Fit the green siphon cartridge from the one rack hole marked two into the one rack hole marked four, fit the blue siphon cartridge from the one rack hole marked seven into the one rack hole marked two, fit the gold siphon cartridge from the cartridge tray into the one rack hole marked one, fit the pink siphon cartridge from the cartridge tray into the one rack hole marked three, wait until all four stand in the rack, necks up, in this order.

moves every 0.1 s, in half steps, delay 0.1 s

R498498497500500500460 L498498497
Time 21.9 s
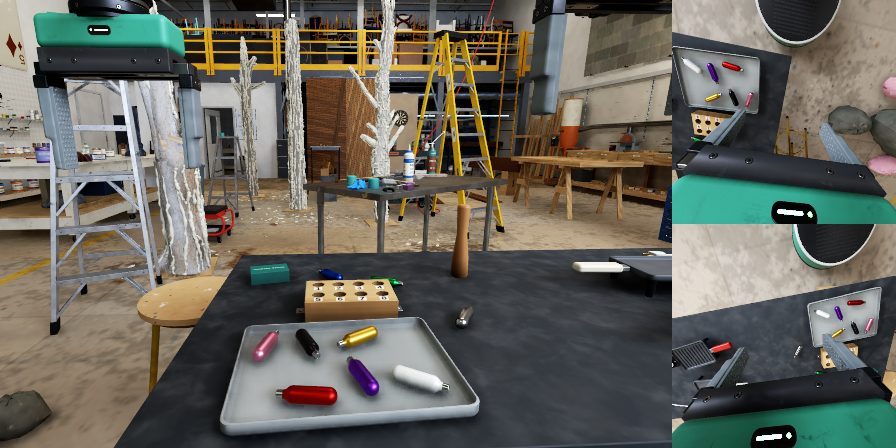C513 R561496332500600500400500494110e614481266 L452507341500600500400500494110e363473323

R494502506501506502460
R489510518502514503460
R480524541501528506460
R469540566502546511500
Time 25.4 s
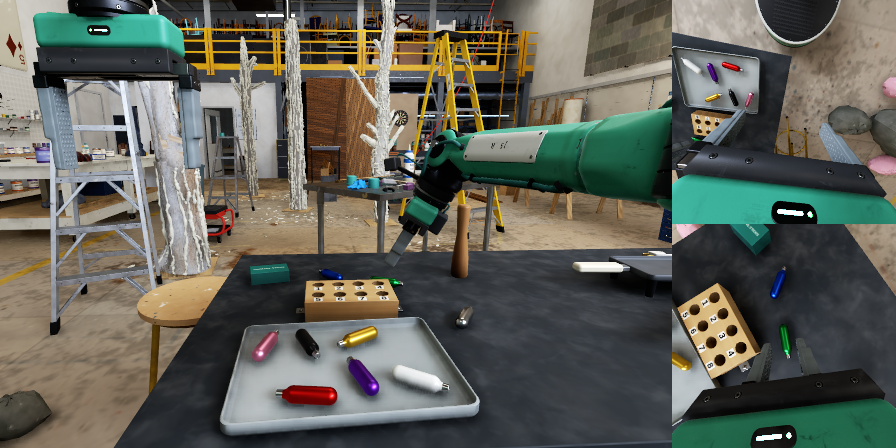C513 R526559413455588513529500596036e577505315 L452507341500600500400500494110e363473323

R494552497
R496534498
R498514497
hold
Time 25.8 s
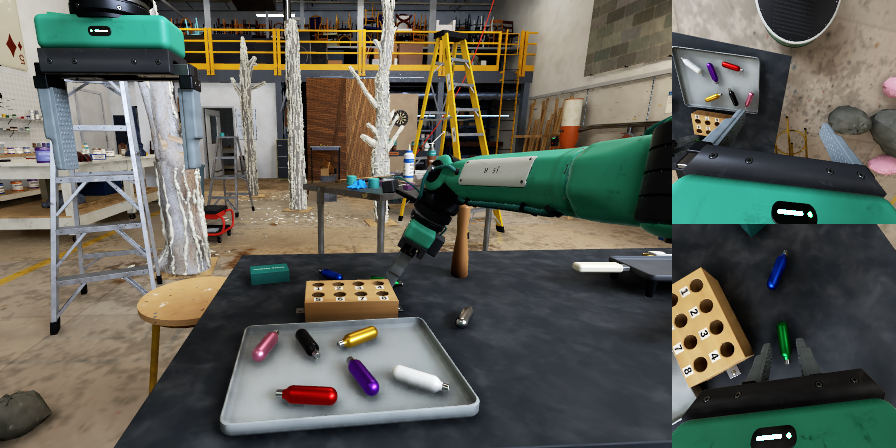C513 R525567413455588512527500596036e575508316 L452507341500600500400500494110e363473323

hold
R499496498500500500464
hold
hold
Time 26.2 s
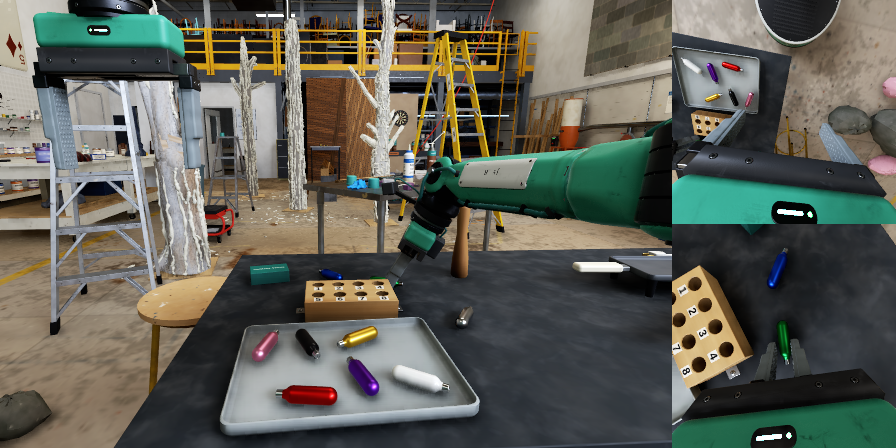C513 R525567413455588512527500596017e575508316 L452507341500600500400500494110e363473323

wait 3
R499486498
R498470497502500499500
R497444495504498495500
R495426491506494487500
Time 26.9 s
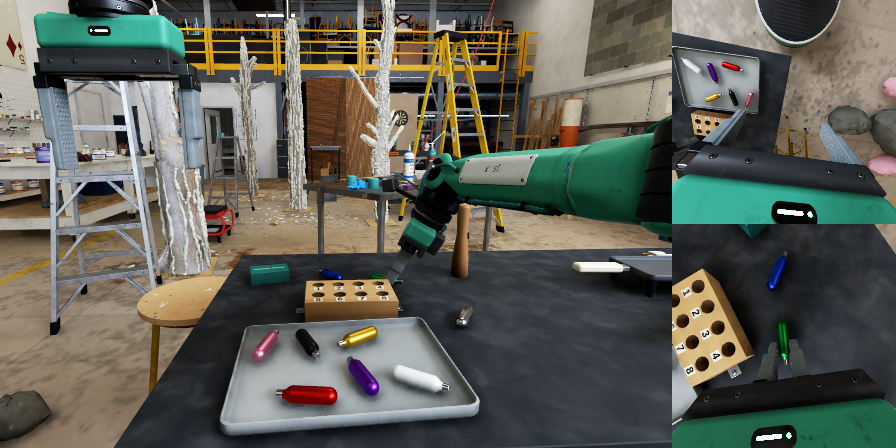C513 R525564413455588513527500596016e577506315 L452507341500600500400500494110e363473323

R493418488513490474500
R490426483517484462500
R490450478520480451500
R489472476521478444500
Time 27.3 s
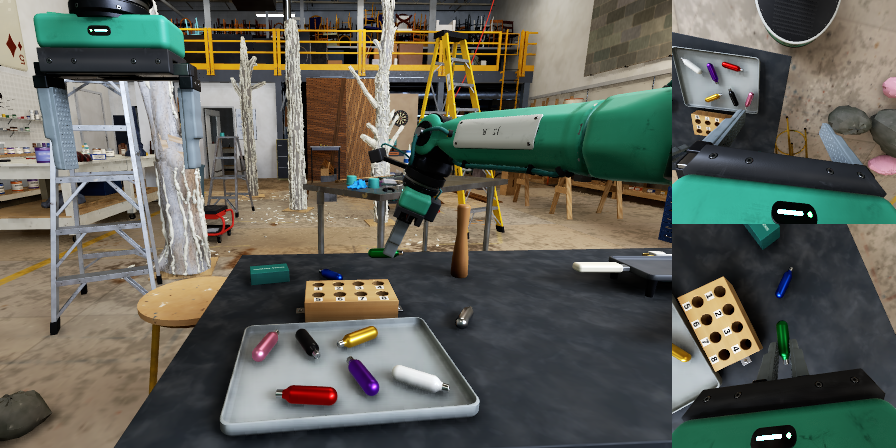C513 R524549411473594519517485597016e580496315 L452507340500600500400500494110e363473323

R488490475521476440500
R489494476519476441500e479466519
R488498475515478438500
R488498475512478437500
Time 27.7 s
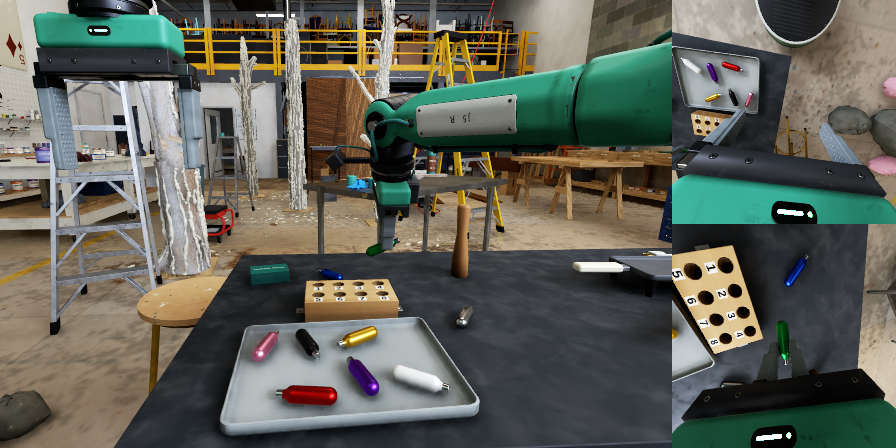C513 R522547406509594532490469595016e577489317 L452507341500600500400500494110e363473323

R488498475510478437500
R488498475507480436500
R488498475504482435500
R488498475503484436500
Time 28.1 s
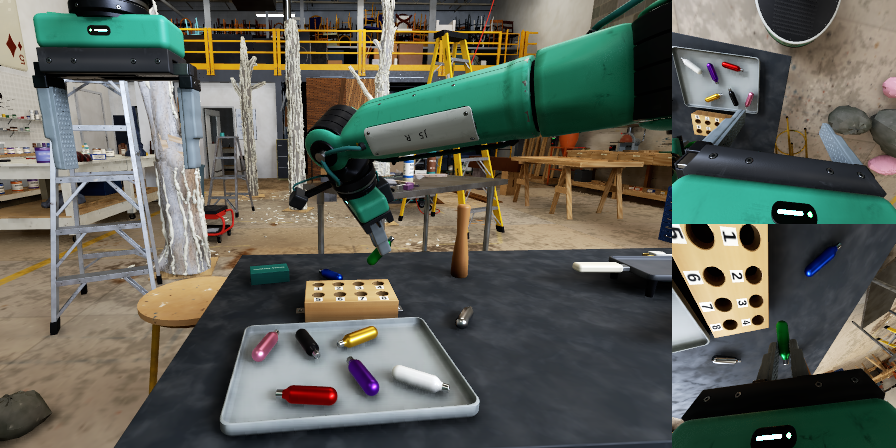C513 R520547401544580542462474589016e568484323 L452507341500600500400500494110e363473323

R489498476501486437500
R490496478500488440500
R492496482498492453500
R494498485497496467500
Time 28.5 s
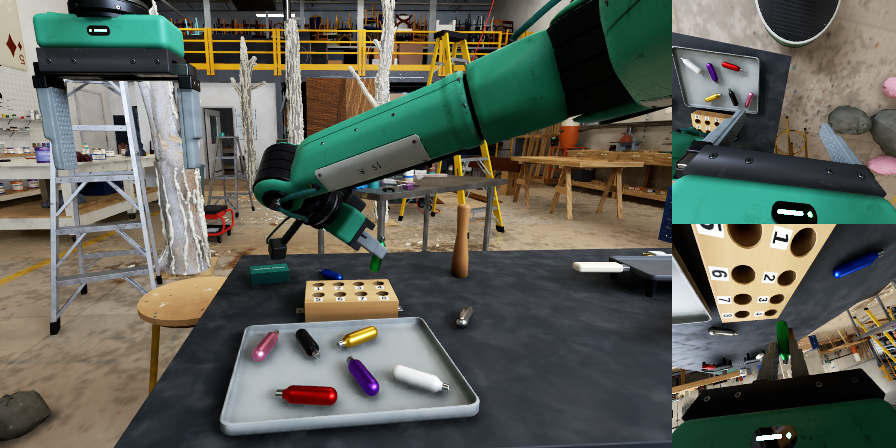C513 R518547397569554548446493584016e557483328 L452507341500600500400500494110e363473323

R498502492500498484500
R498504497
R501504497499500498500
hold
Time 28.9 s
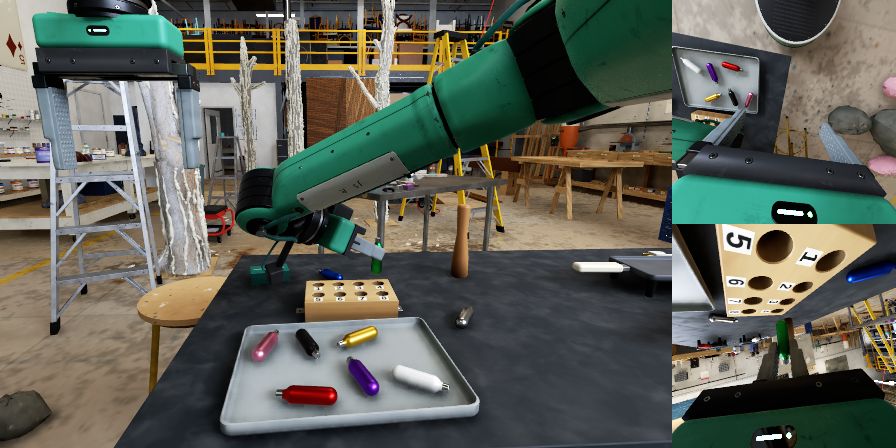C513 R518548396573547549445499583016e554483330 L452507341500600500400500494110e363473323

R499498498500500500500
hold
hold
R500502496
R500508496
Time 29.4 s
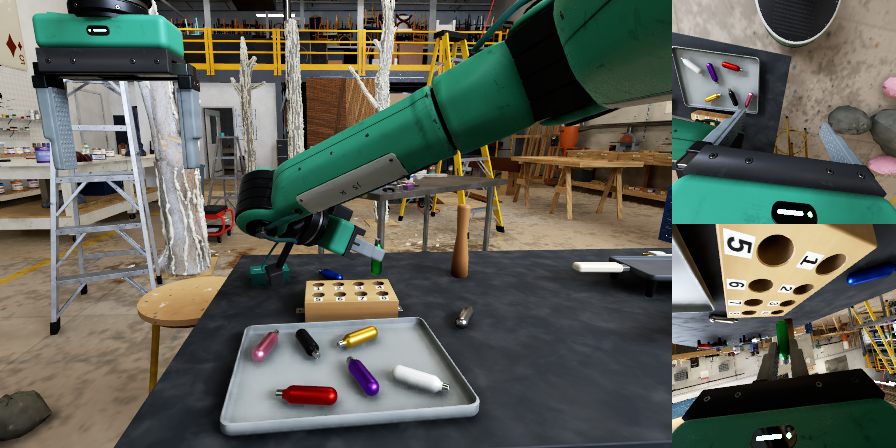C513 R518548396574547549445500583016e554483330 L452507341500600500400500494110e363473323

R501512497
R501510497498500501500
R501508497
R499508498
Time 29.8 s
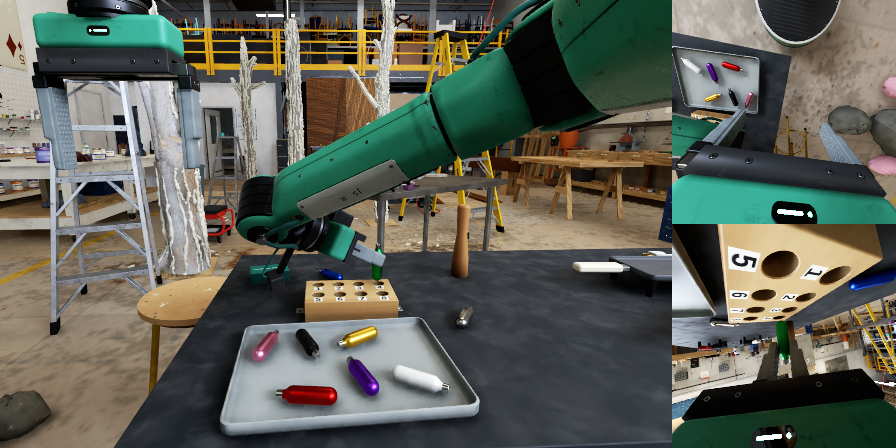C513 R518550396573547549445500583016e554485330 L452507341500600500400500494110e363473323

R499510498
R499510498
R499510498
R499508498
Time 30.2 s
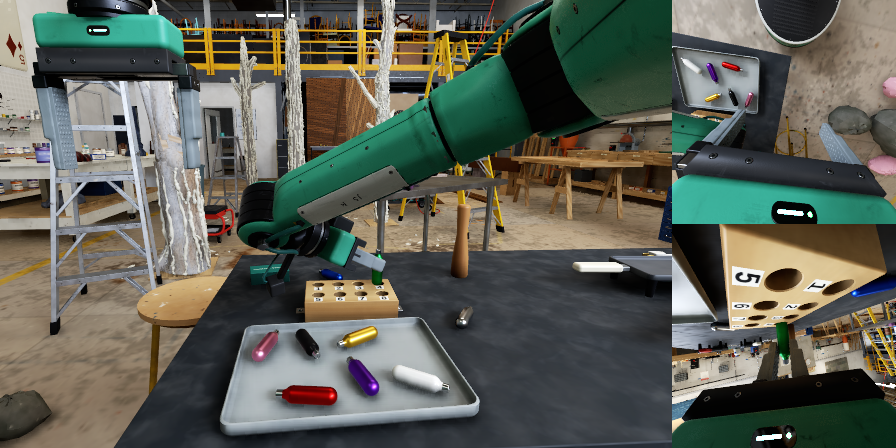C513 R518553396573547549445500583016e553486330 L452507341500600500400500494110e363473323

R498510497
R498510497
R498510497
R497508499
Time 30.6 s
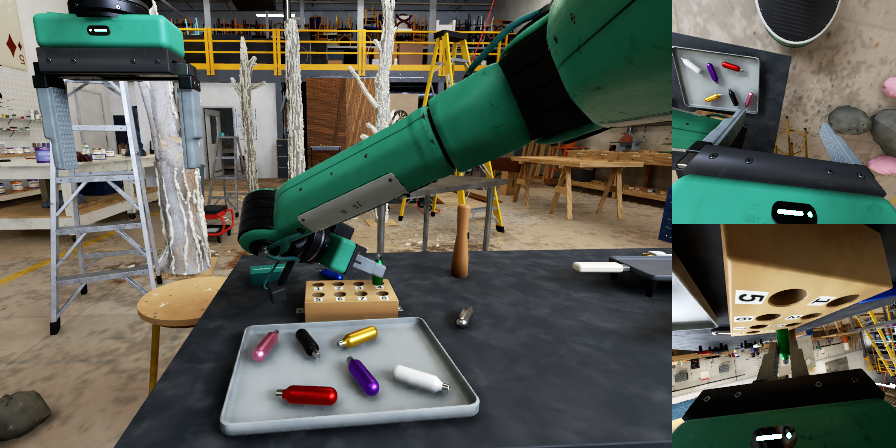C513 R518555396573547549445500583016e553487330 L452507341500600500400500494110e363473323

R497508499
R498508497
R498510497
R498508497
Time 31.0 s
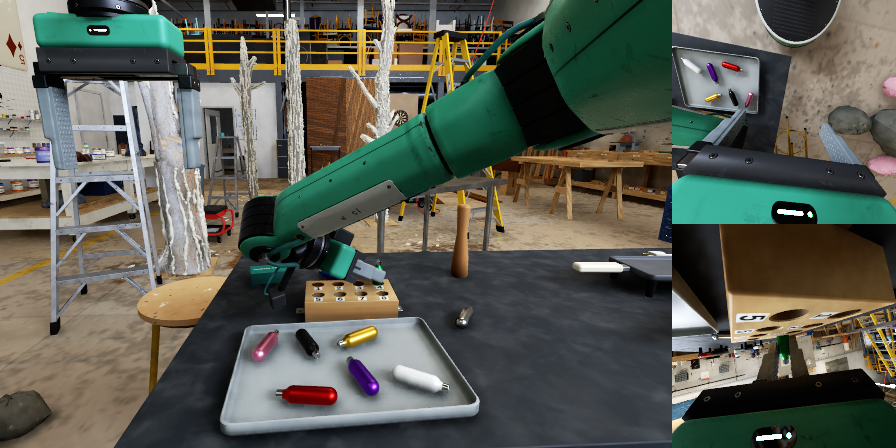C513 R518557396573547549445500583016e552489330 L452507341500600500400500494110e363473323

R496504498
hold
hold
R498498497501500502514
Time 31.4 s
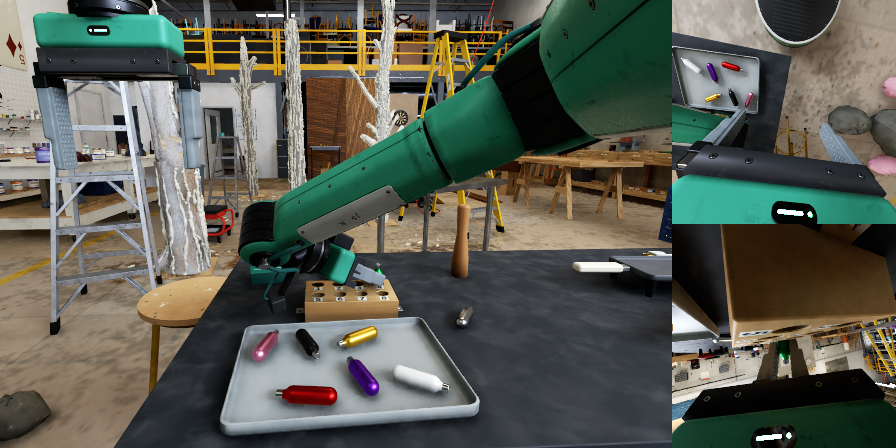C513 R518559396574547549445500583016e552489330 L452507341500600500400500494110e363473323

R498496497501500502507
hold
hold
hold
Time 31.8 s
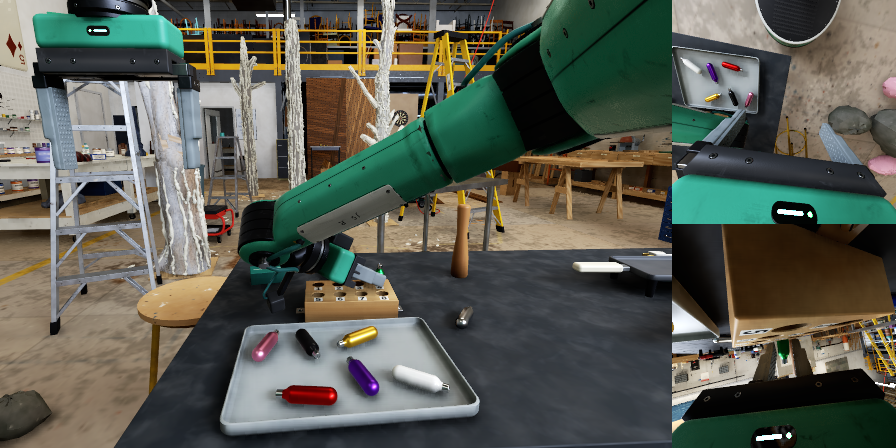C513 R518558396573548549445500583023e552489330 L452507341500600500400500494110e363473323

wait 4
R502498499
hold
hold
hold
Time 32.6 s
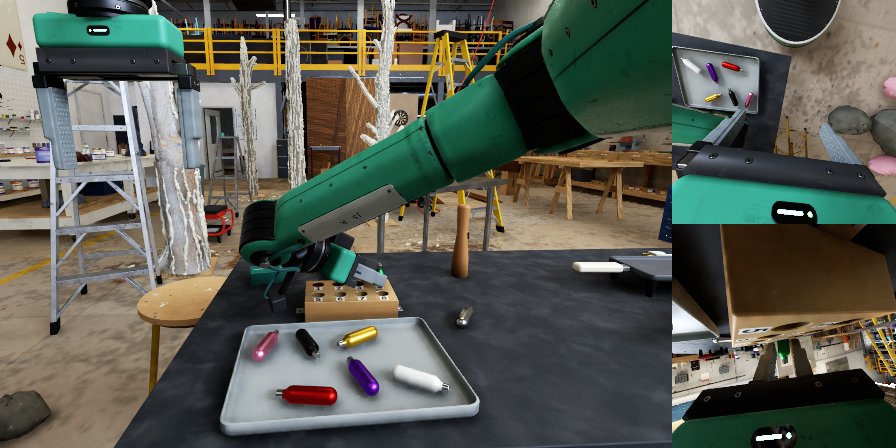C513 R518558396573548549445500583023e552489330 L452507341500600500400500494110e363473323

R498486497
R498472497
R497448499
R497436502502502503511
R492442509506508518500
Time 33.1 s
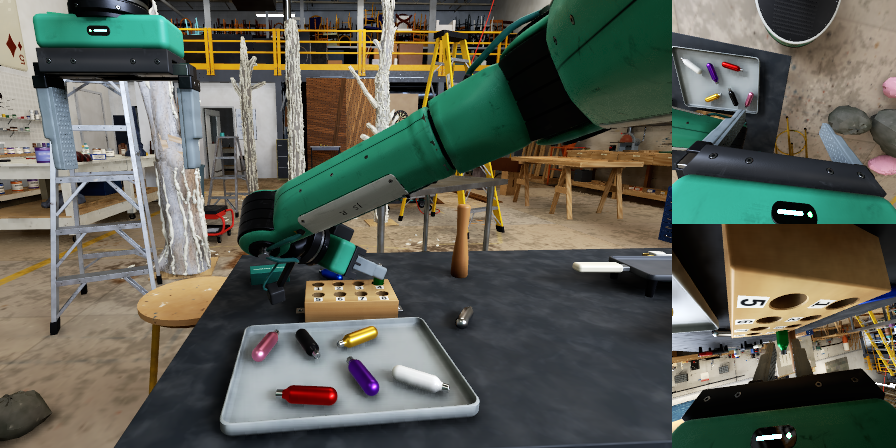C513 R518551396573548549445500583027e554484330 L452507341500600500400500494110e363473323

R487462517509512532500
R478480526513520546500
R472492535514528557500
R469498539513536562500
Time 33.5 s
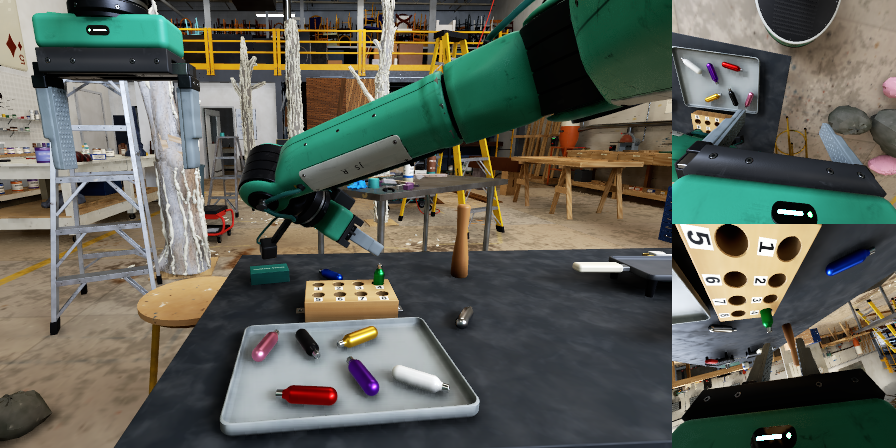C513 R514545400564562545457481588034e556484329 L452507340500600500400500494110e363473323

R469496539511538563500
R467498540508542562500
R467498540505544562500
R467498540502546559500
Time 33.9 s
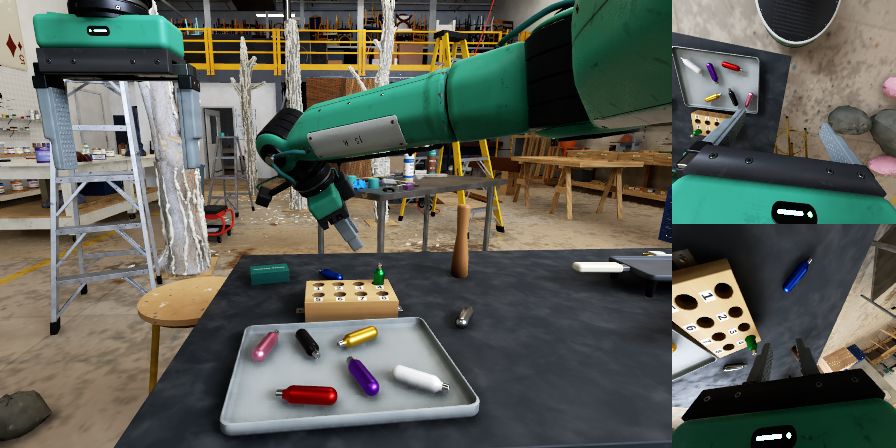C513 R508545409542584534498464593034e555489329 L452507341500600500400500494110e363473323

R467498540498548557500
R467500540495550556500
R467504540491552553500
R469518534489550548500
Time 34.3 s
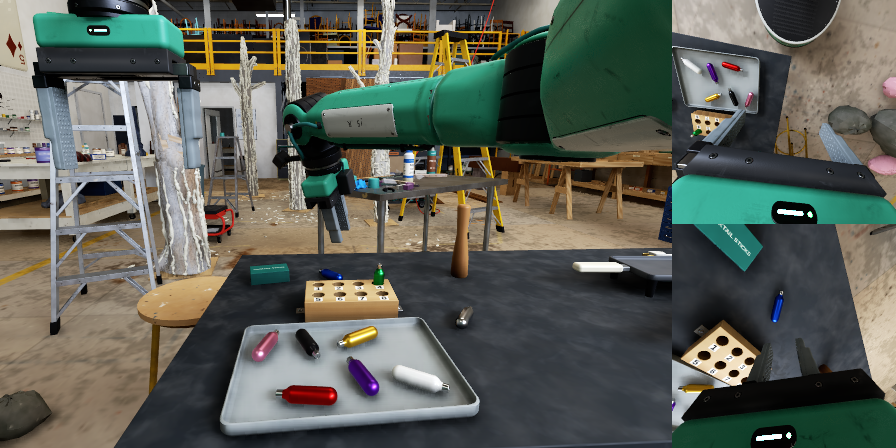C513 R501545418515597521543475587034e549494331 L452507341500600500400500494110e363473323

R472534532487544542500
R481552523489532529500
R486560512492520518500
R493550504496510509500
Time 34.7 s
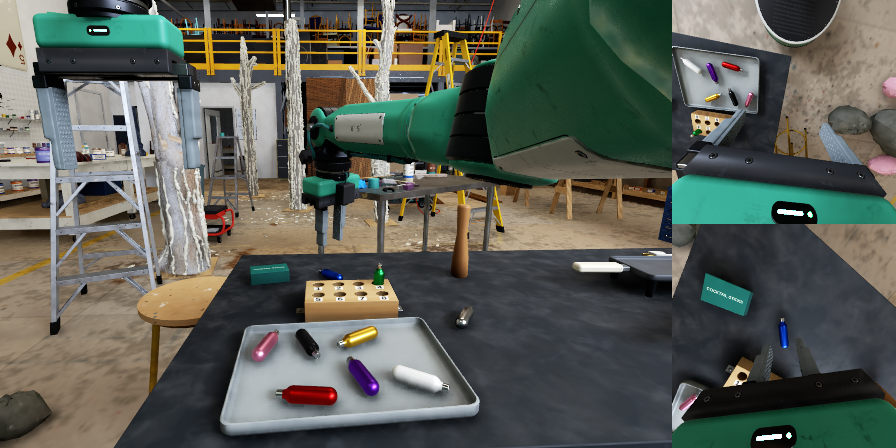C513 R496554424493599510570498571034e539500333 L452507341500600500400500494110e363473323

R497528499
R500512496
hold
hold
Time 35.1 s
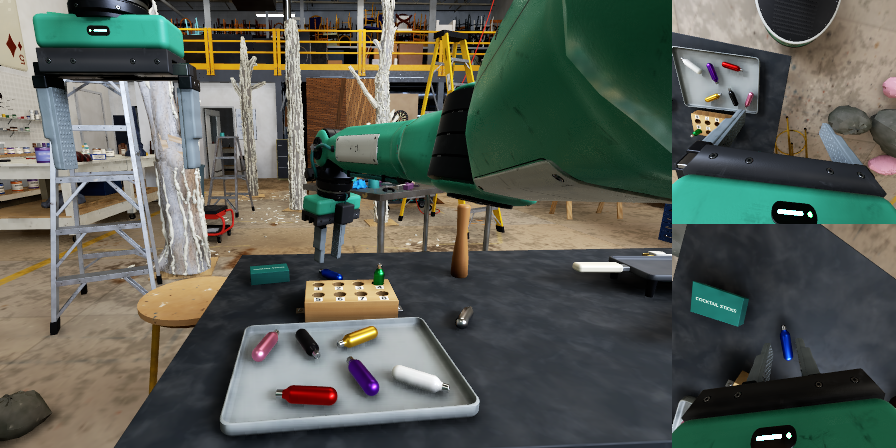C513 R496560425490599510572500569034e539502333 L452507340500600500400500494110e363473323

L499498498
hold
R501504497
R502512499
R500528500502502499500
R499536498
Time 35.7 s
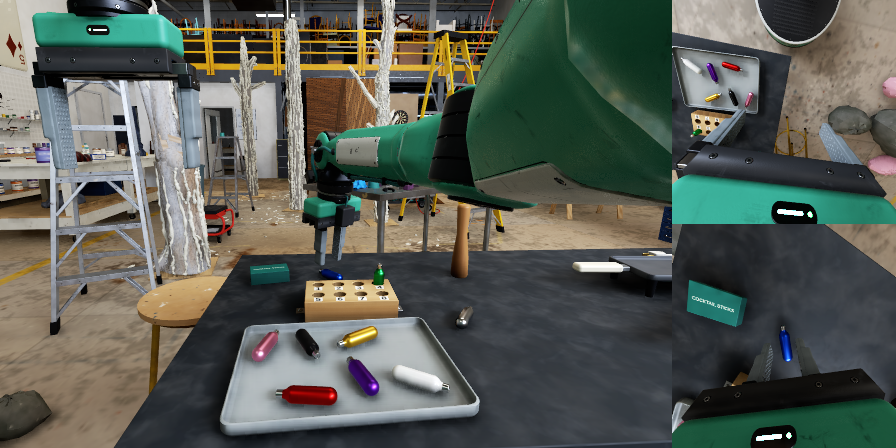C513 R496562425491599510572500569034e538503333 L452507341500600500400500494110e363473323

R500534496
R501520497
R499508498
hold
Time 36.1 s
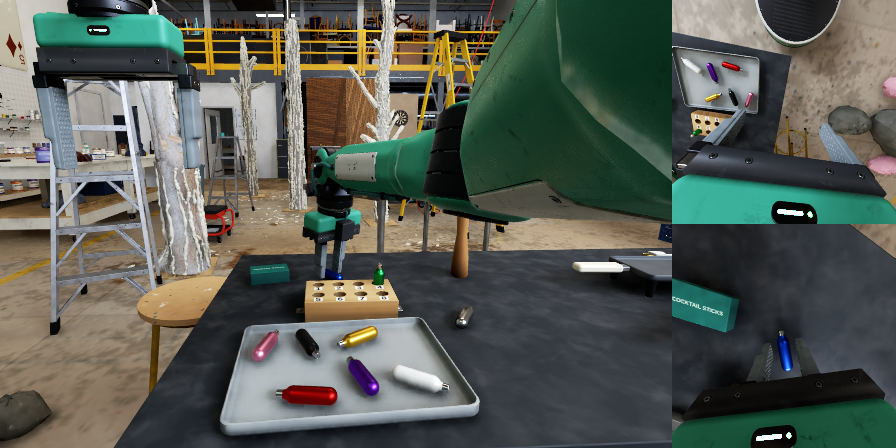C513 R496568425491599510573499569034e537506333 L452507341500600500400500494110e363473323

hold
R500498496500500500466
hold
hold
hold
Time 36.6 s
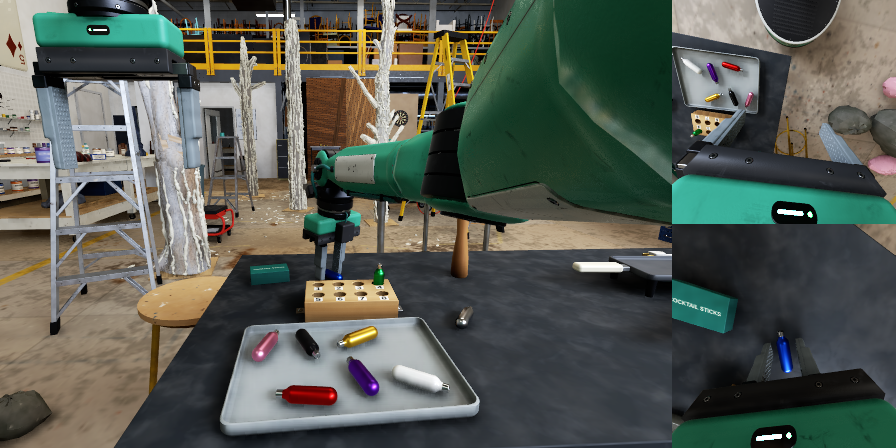C513 R496568425491599510573500569034e537506333 L452507341500600500400500494110e363473323

hold
hold
hold
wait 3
R500488496500498500500
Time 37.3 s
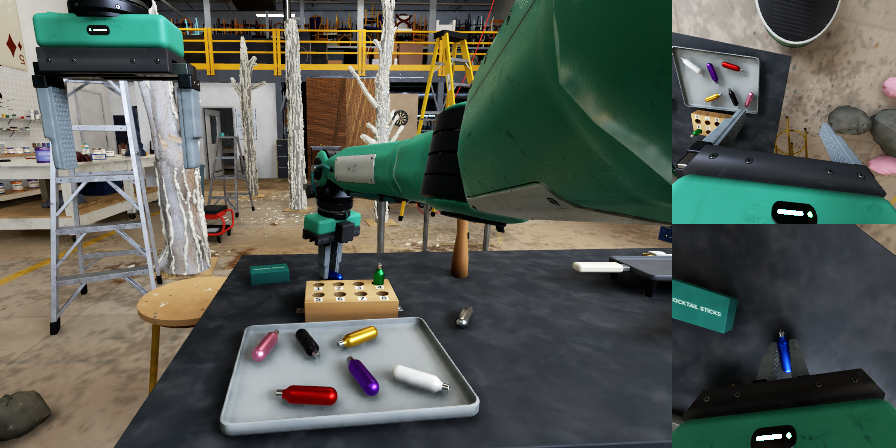C513 R496568425491599510573500569016e537506333 L452507341500600500400500494110e363473323

R504478495500494500500
R517478490500482500500
R533486481500468500500
R553494472499450498500
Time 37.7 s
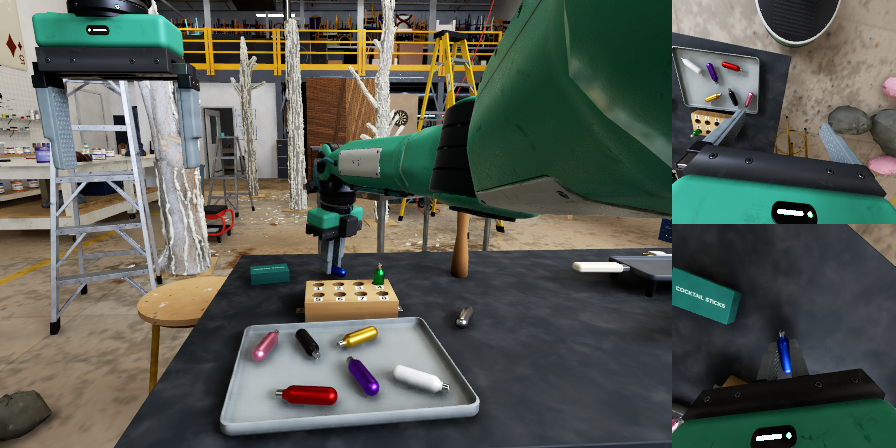C513 R499565424490599509563499577016e541505332 L452507341500600500400500494110e363473323

R566496467499432498500
R575498462498424501500
R573498463498424501500
R562498467498436501500
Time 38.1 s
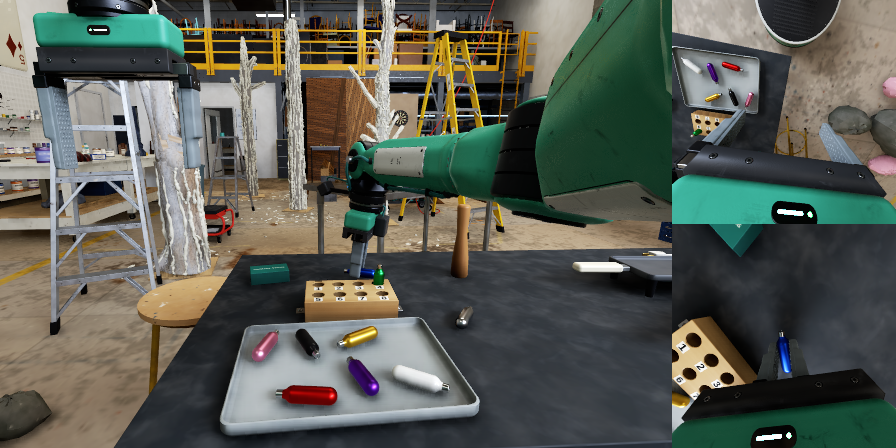C513 R514565417487599503517500599016e555505327 L452507341500600500400500494110e363473323

R543496475499452503500
R526500485501472502500
R511502491500486500500
R502508496
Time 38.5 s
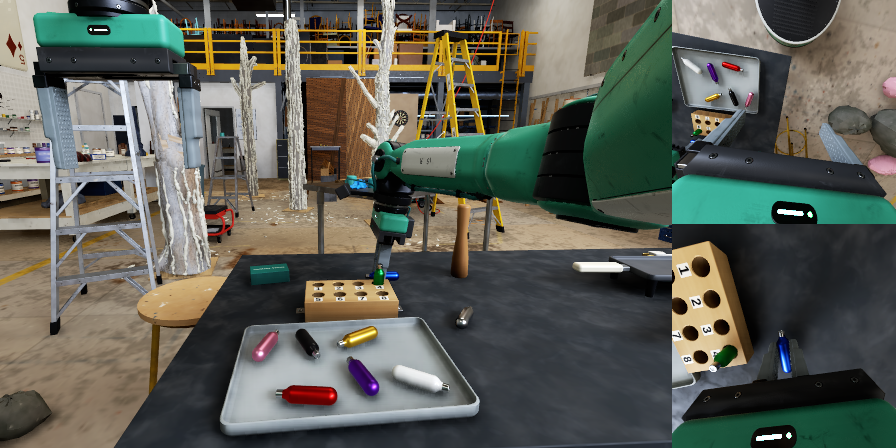C513 R521566414486599499493500600016e560506325 L452507341500600500400500494110e363473323

R499512498
R498510497
R498504497500500500520
hold
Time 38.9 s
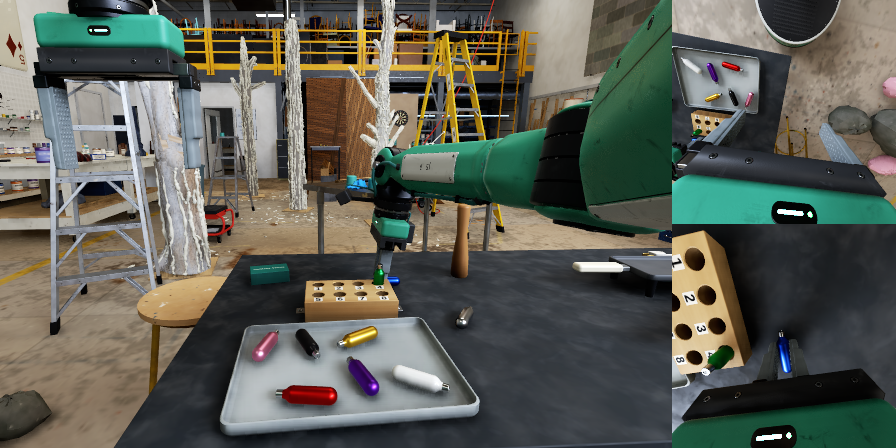C513 R521568414486599499493500600029e559507325 L452507341500600500400500494110e363473323

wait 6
R498496497
hold
hold
hold
R498486497501500497500
R498478497501500495500
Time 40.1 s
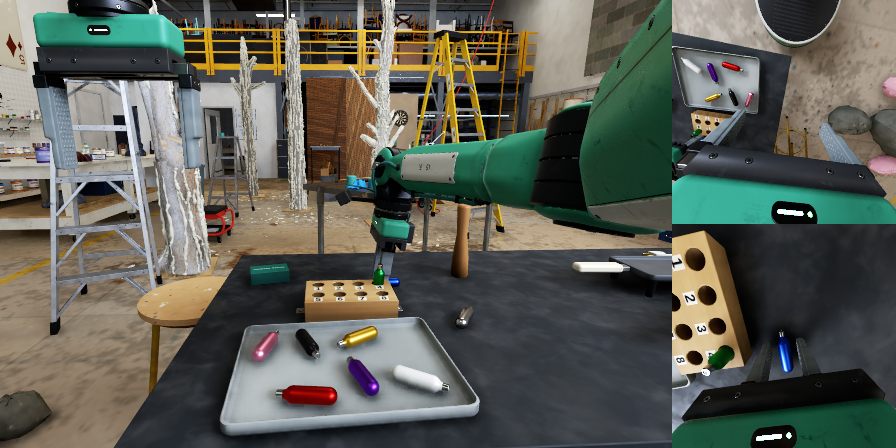C513 R521568414486599499493500600036e559506325 L452507341500600500400500494110e363473323

R498480497502500480500
R499490498503500466500
R496496498504500451500
R496496498505502440500
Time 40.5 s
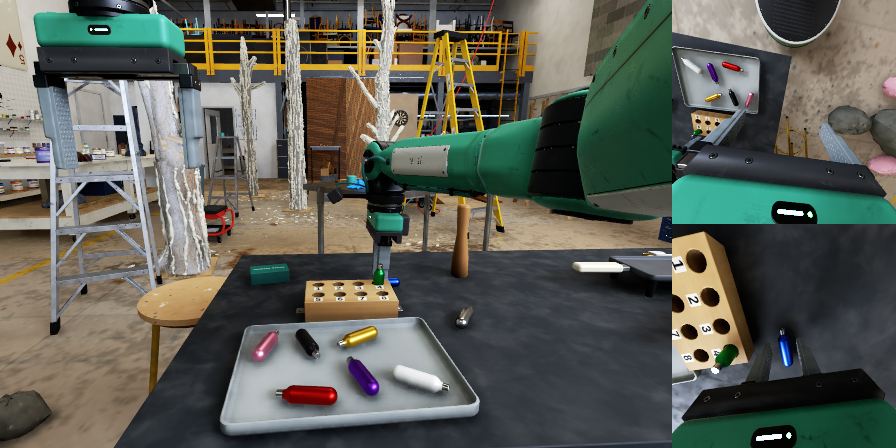C513 R521565414503600500493500600036e556502328 L452507341500600500400500494110e363473323

R498498497504502435500
R499496498504500435500
R501498497504500438500
R499496498504500442500
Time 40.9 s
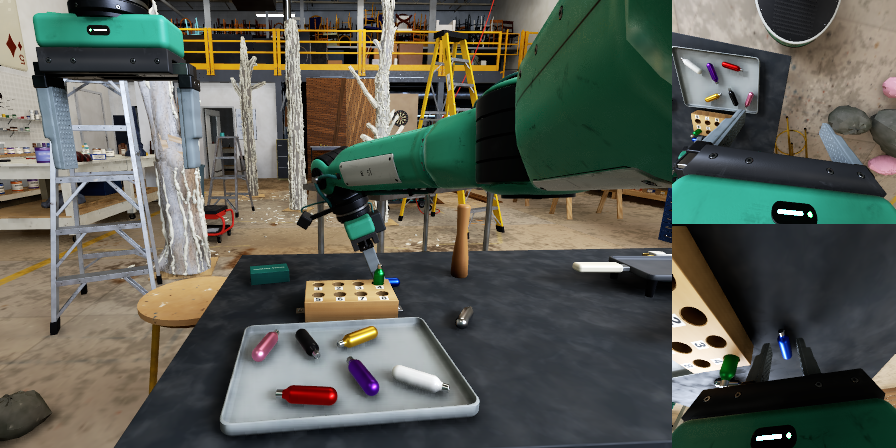C513 R521565414547588503493500600036e541500333 L452507341500600500400500494110e363473323

R498496497503500457500
R498496497503500473500
R501498497502500487500
R501498497
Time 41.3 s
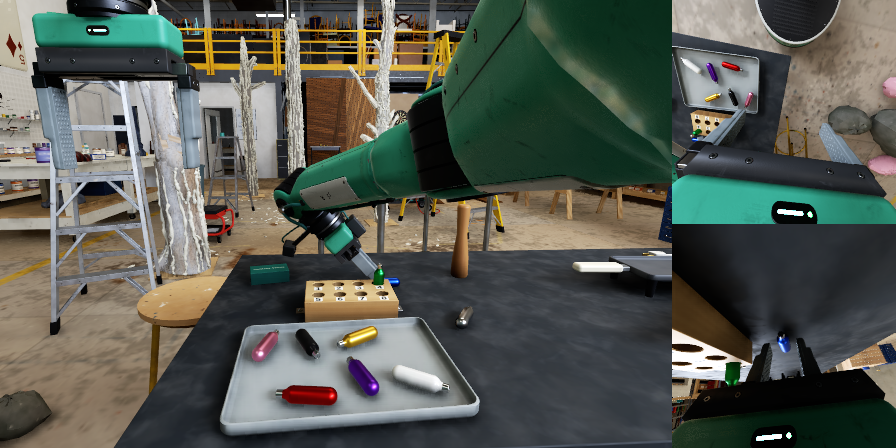C513 R521565414569573505493499600036e532501334 L452507341500600500400500494110e363473323

hold
R500498496500500500500
hold
R501502497
R501506497500502500500
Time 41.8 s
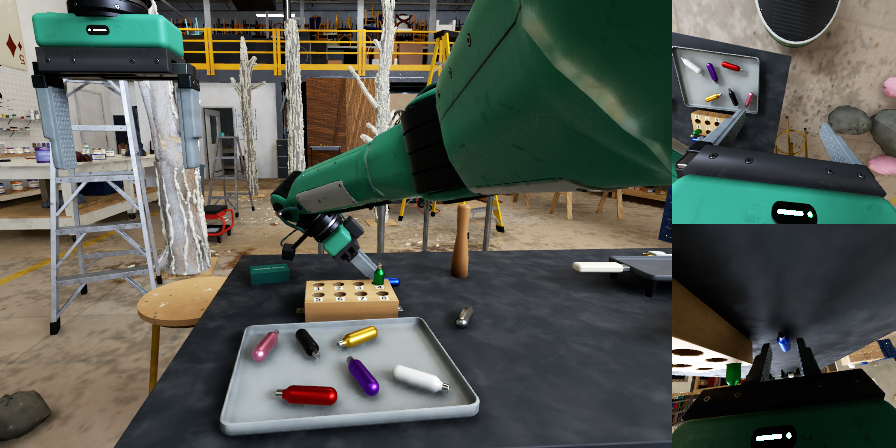C513 R521565414569572505493499600036e532501334 L452507341500600500400500494110e363473323

R501510497
R501508497499504498500
R501504497
hold
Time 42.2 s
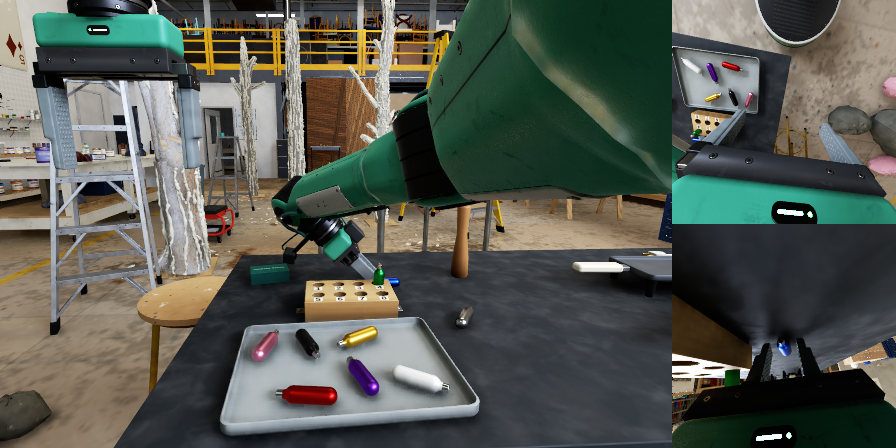C513 R521567414570571503495500600036e530503334 L452507341500600500400500494110e363473323

hold
R500498496501500502464
hold
R501496497500500500500
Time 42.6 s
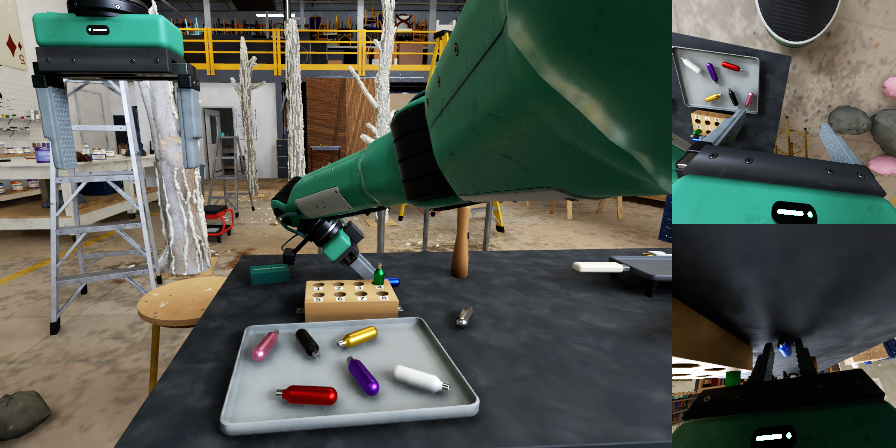C513 R521568414569572503495500600017e530503334 L452507341500600500400500494110e363473323

hold
hold
hold
R500486496
R498472497
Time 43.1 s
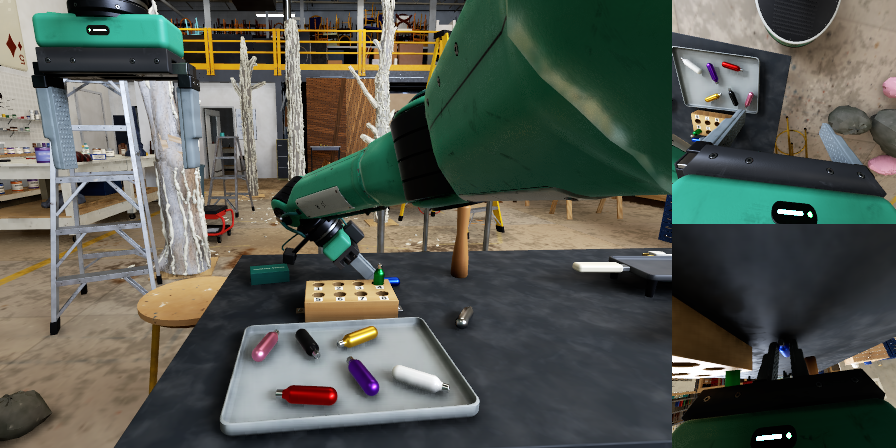C513 R521567414570572503495500600016e530503334 L452507341500600500400500494110e363473323

R497448495499500505500
R493428492496498514500
R490422487493498525500
R483432482490496538500
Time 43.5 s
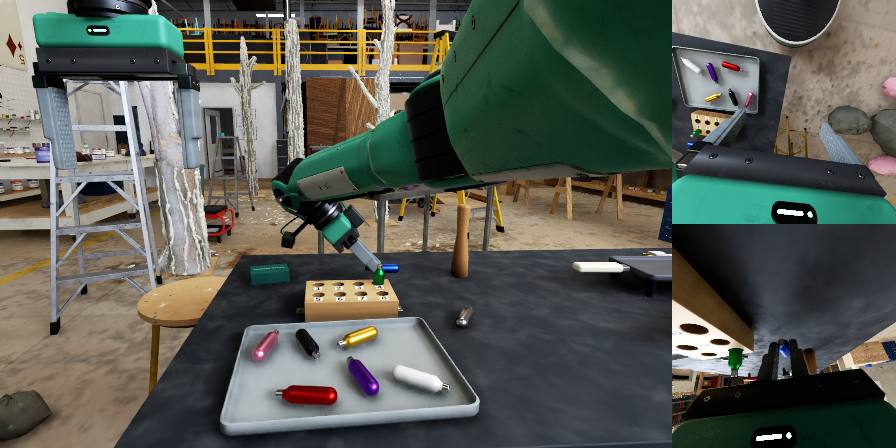C513 R520556413565576503494501600016e537495334 L452507341500600500400500494110e363473323

R478454478487496549500
R476476475484494556500
R475492473485494557500
R473498474487494561500
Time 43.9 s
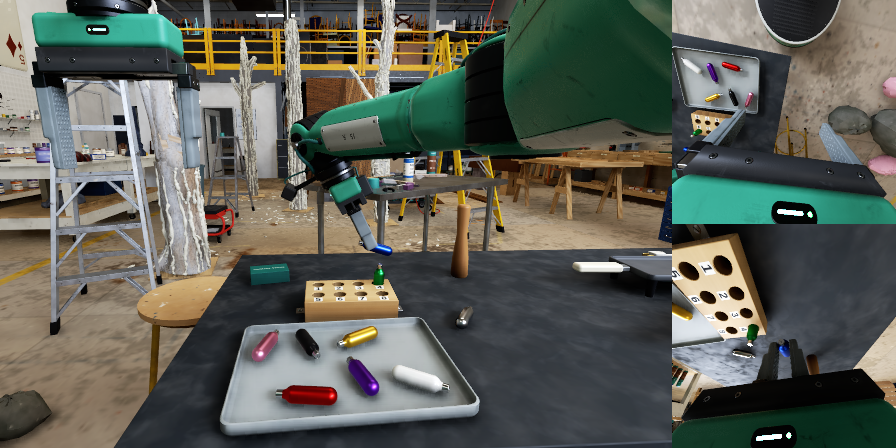C513 R516548409540592497490507599016e546492332 L452507340500600500400500494110e363473323

R473500474487494561500
R473500474488492560500
R473500474488492560500
R473500474491494561500
